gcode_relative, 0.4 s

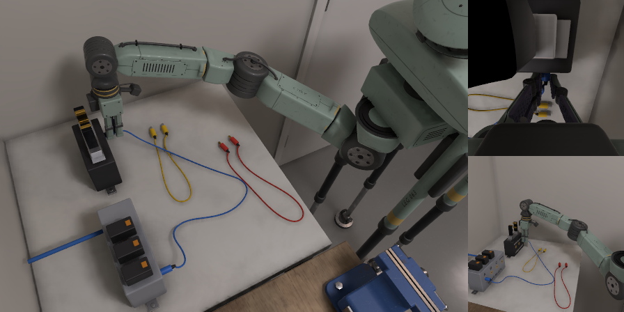R 842 -297 72, 9 1 -100, 13 -99 0, 14. Base. Camera 804 406 877, -25 -52 -81, -93 35 7

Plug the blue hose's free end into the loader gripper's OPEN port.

G91 G1 X1.3 Y0.3 Z0.2 A0.0 B0.0 C0.0 S0.0
